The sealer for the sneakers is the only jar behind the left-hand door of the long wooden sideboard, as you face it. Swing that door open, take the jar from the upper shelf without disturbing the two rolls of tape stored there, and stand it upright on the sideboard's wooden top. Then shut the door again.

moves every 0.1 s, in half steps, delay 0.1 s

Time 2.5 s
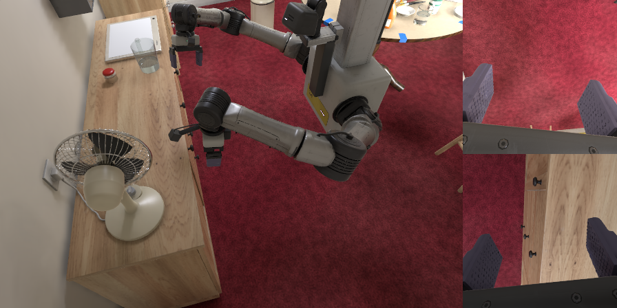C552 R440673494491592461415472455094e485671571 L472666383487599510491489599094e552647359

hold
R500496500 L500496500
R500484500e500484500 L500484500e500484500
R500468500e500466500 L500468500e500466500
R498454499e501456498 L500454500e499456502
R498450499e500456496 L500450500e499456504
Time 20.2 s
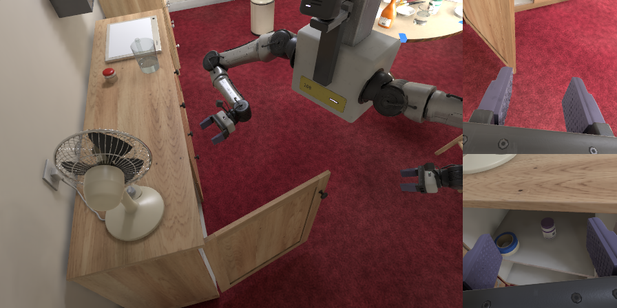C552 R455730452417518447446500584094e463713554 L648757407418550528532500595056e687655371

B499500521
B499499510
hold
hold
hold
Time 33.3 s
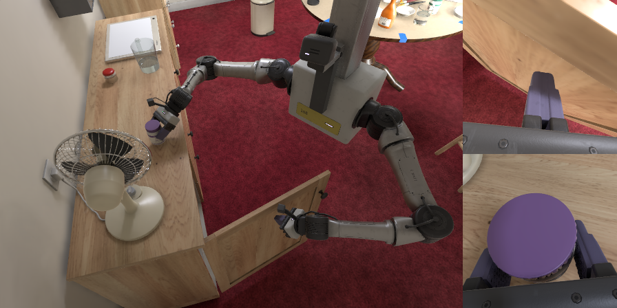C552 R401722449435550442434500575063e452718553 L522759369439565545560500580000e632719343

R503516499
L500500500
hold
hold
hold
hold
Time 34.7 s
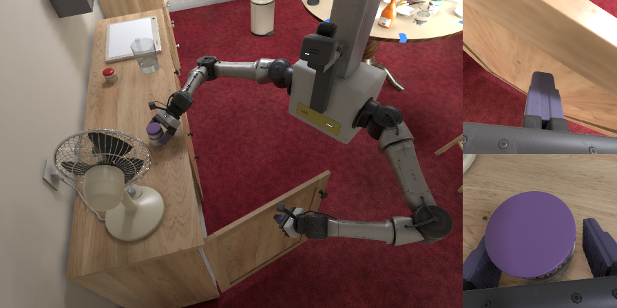C552 R401725449435550442434500575094e452719553 L522759369439565545560500580000e631719343

R508494507 L499500504
R521482518 L495500513500498500500
R535468532501500498500 L492500521502496501500
R548454543 L492500523
R554446550503500497500 L488500526502496501500
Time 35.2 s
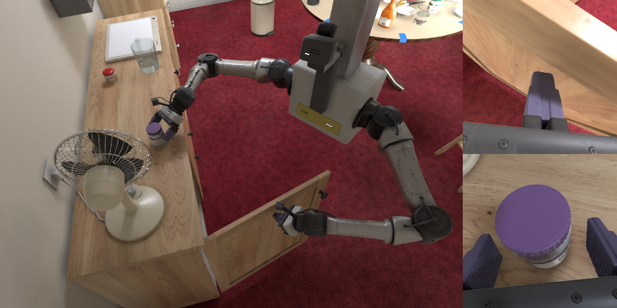C552 R406721453435550442434500575094e454716557 L521759372438564545558500581000e630718343

R556440551504500495500 L484500532501496503500
R551436547504500495500 L477500540501494503500
R545442540504500495500 L471500549501492503500
R535450532504500495500 L463500559501492503500
R527458525504500495500 L453500564501490503500e441490499
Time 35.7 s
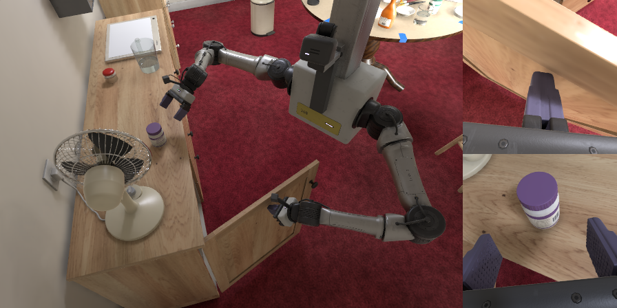C552 R421704467437554444434500575094e460705569 L515759382434563541553500585000e622718343

R518472515 L446500565503490503500
L440498563503490503500
R499498502 L437498560503488503500
L435498555502488505500
L433500550502488505500
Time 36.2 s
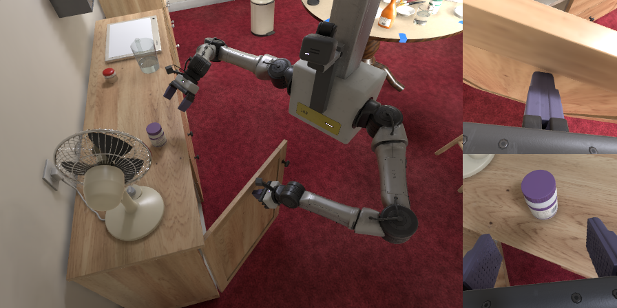C552 R424699469438556445434500575094e460704570 L501758398429560536545500589000e606720344

L430500546500488504500e425536530
L425500542500488504500e424530534
L425500536502488505500e427528537
L427500531503488503500
L430500523501488503500
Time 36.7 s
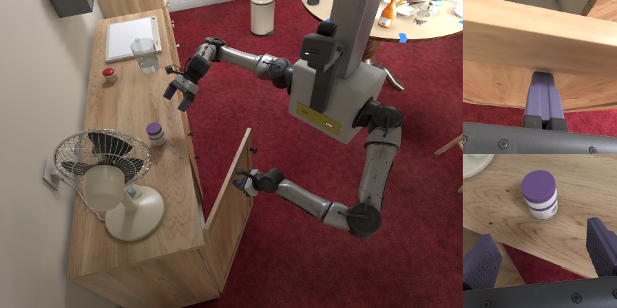C552 R424699470438556445434500575094e460704570 L479758411422556528534499594000e582731355

L432500517499490504500
L433500514500490504500
L437500509500490504500
L442500506501492503500e457502531
L447500504501492503500e459496530
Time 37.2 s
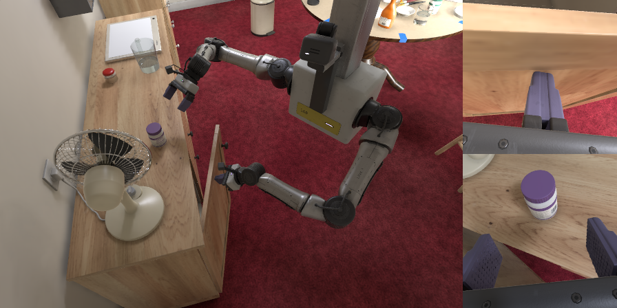C552 R424699469438556445434500575094e460704570 L462758415418553522526500597000e570735363

L451498501499492502500e464498529
L454498498499494502500
L456500499499494502500
L460500498499494502500
L467500496501494503500
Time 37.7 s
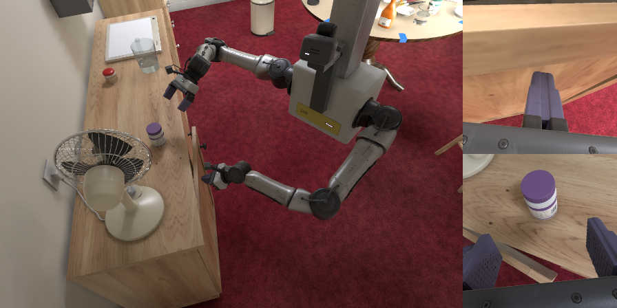C552 R424699470438556445434500575094e460705570 L449758416416552517519500598000e560734371

L472500496501496503500
L476500495499496502500
L480498497
L484500498
L490500498
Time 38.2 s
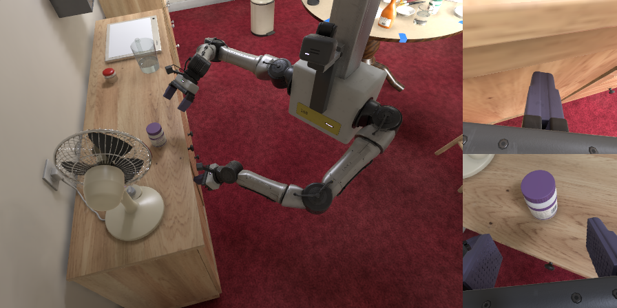C552 R424699469438556445434500575094e460705570 L441758415415550514516500599000e556734376

L496500499500498500500
R500500500
hold
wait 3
R498498499
R499498497
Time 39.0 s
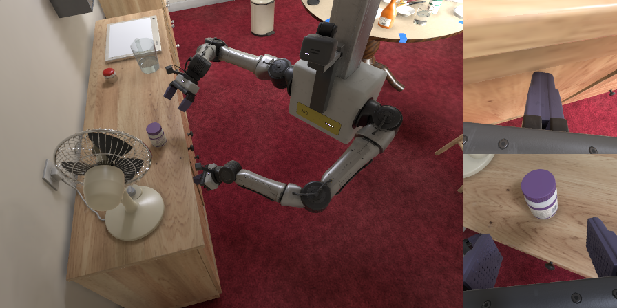C552 R424699470438556445434500575094e460705570 L440758415415550513515500599000e555734377

hold
hold
hold
L518488496
L541474492500500500540
L562464487500500500540e546492451
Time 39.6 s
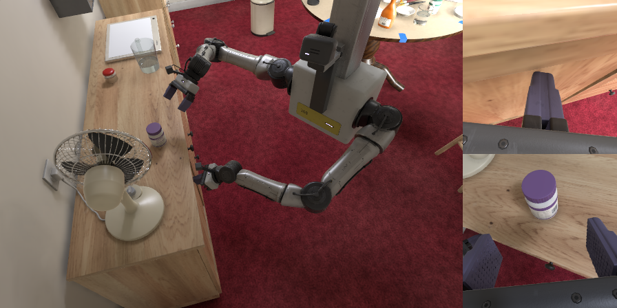C552 R424699469438556445434500575094e460705569 L441757415415550513515500599000e556734376

L575458487500500500540e549486448
L574458489500500500540e550484450
L565462492500500500540
L551468493500502500540
L541476494500502500540
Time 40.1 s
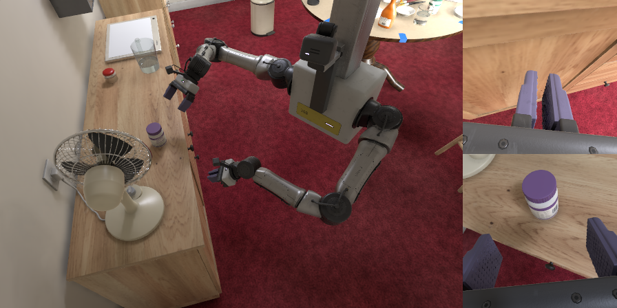C552 R424699469438556445434500575094e460705570 L461745411414550513515500599019e570730362

L523488496500500500540
L507496498500500500540
L499500502500500500540
L497500501500500500540
L500500500500500500534
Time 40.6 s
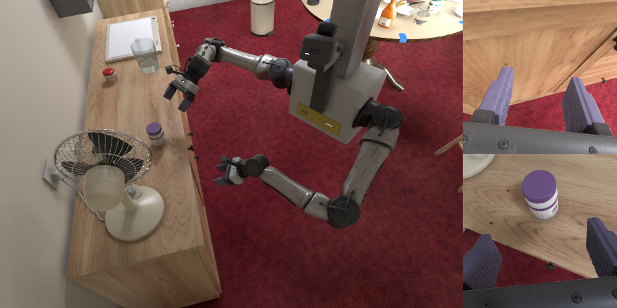C552 R424699469438556445434500575094e460705570 L465743411414550513515500599060e573730360

R500500500
hold
hold
hold
hold
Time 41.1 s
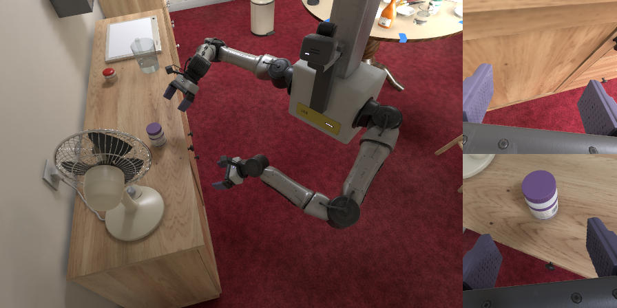C552 R424699469438556445434500575094e460705570 L465743411414550513515500599094e573730360

hold
hold
hold
hold
hold
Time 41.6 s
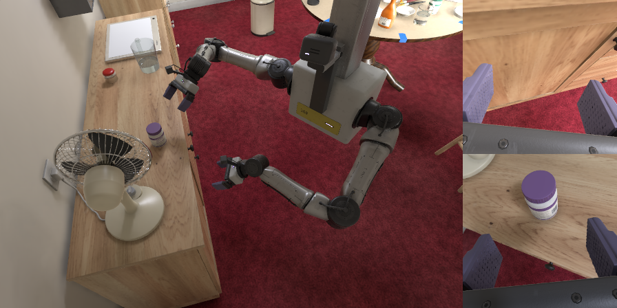C552 R424699469438556445434500575094e460705570 L465743411414550513515500599094e573730360

hold
hold
hold
hold
hold
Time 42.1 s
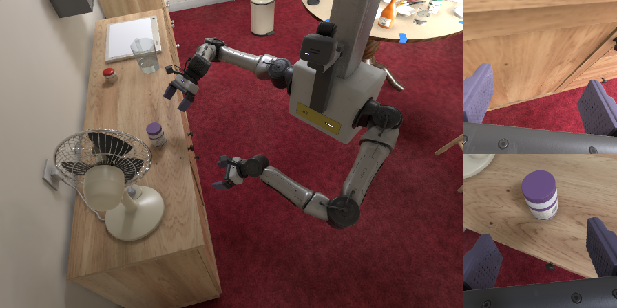C552 R424699469438556445434500575094e460705570 L465743411414550513515500599094e573730360

done
